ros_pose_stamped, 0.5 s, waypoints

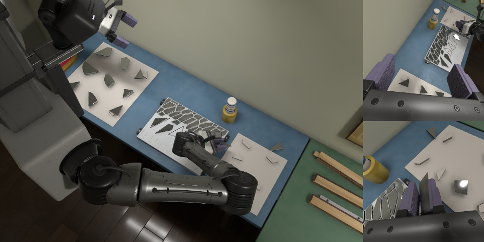R 483 -267 84, 77 -34 -54, -41 -91 0, 19. L 440 204 340, 49 -66 -57, -81 -59 0, 94. Base. Camera 11 -609 1323, 30 37 -88, 76 -65 -1
right_pose: {position: {x: 0.4832, y: -0.2670, z: 0.0839}, orientation: {x: 0.859, y: -0.184, z: 0.468, w: 0.100}}
right_gripper: {position: 0.0189}
left_pose: {position: {x: 0.4403, y: 0.2042, z: 0.3404}, orientation: {x: 0.791, y: -0.401, z: 0.413, w: 0.207}}
left_gripper: {position: 0.0940}
base: {forward: 0.0000, left: 0.0000, turn_left: 0.000}

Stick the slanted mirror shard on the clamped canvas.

right_pose: {position: {x: 0.4420, y: -0.1834, z: 0.0637}, orientation: {x: 0.871, y: -0.105, z: 0.476, w: 0.057}}
right_gripper: {position: 0.0141}
left_pose: {position: {x: 0.4402, y: 0.2043, z: 0.3406}, orientation: {x: 0.791, y: -0.401, z: 0.413, w: 0.207}}
